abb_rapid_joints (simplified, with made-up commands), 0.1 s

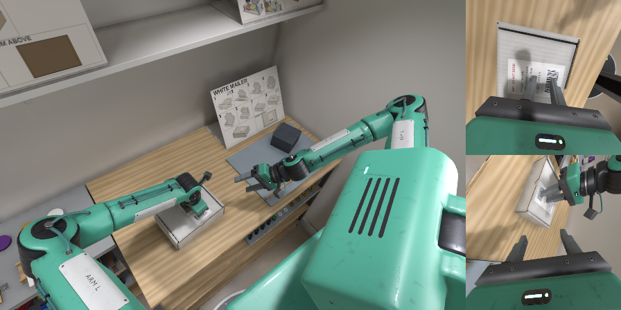R joints 96 65 -133 132 8 -19 -22, 471 -177 1001, 49 62 -61, 36 49 79, 70. L joints 83 19 -112 99 78 -57 1, 521 -5 902, 3 -17 -99, -99 -13 -1, 28. Torso joints 749. Base. Camera 112 206 1799, 48 -42 -77, -58 -81 8
T_ROB_R: MoveAbsJ [96.5,64.8,-133.2,131.9,7.8,-19.3,-22.3], v10, fine, tool0;
T_ROB_R: g_MoveTo 69.6;
T_ROB_L: MoveAbsJ [83.2,19.4,-112.2,98.8,78.3,-57.1,0.9], v10, fine, tool0;
T_ROB_L: g_MoveTo 27.7;
Set_torso [748.7];
Set_base [0.0,0.0,0.0];

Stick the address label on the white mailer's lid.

T_ROB_R: MoveAbsJ [96.6,64.7,-133.3,131.8,7.9,-19.2,-22.3], v10, fine, tool0;
T_ROB_R: g_MoveTo 69.0;
T_ROB_L: MoveAbsJ [83.3,19.6,-111.9,98.8,79.2,-57.4,0.3], v40, fine, tool0;
T_ROB_L: g_MoveTo 28.0;
